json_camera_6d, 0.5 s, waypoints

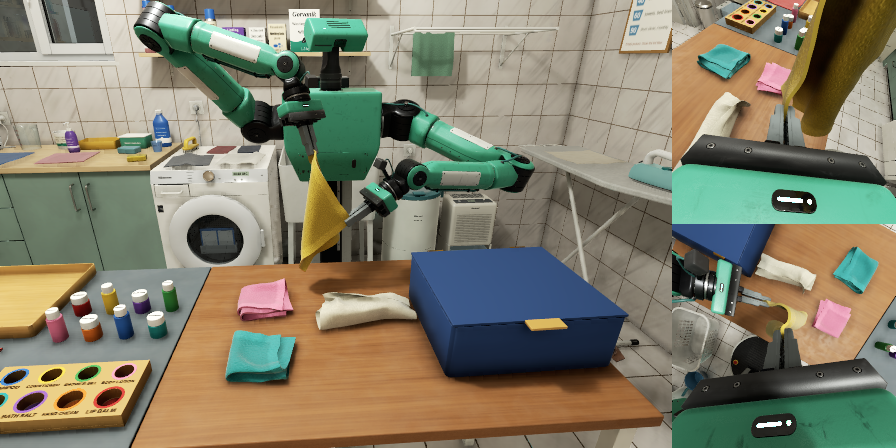R -61 -185 994, 27 96 8, -74 25 -62, 3. L 34 -9 1034, -80 59 -7, -34 -37 87, 3. Base. Camera 1391, 0 -92 -39
{"right": {"position": [-0.061, -0.185, 0.994], "rotation": [0.614, -0.107, -0.782, -0.744, 0.254, -0.618], "gripper": 0.003}, "left": {"position": [0.034, -0.009, 1.034], "rotation": [-0.490, -0.717, -0.496, -0.341, -0.366, 0.866], "gripper": 0.003}, "base": [0.000, 0.000, 0.000]}

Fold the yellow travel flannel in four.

{"right": {"position": [-0.064, -0.163, 0.986], "rotation": [0.802, -0.175, -0.571, -0.496, 0.336, -0.801], "gripper": 0.003}, "left": {"position": [0.069, -0.023, 1.024], "rotation": [-0.674, -0.593, -0.441, -0.247, -0.381, 0.891], "gripper": 0.003}, "base": [0.000, 0.000, 0.000]}
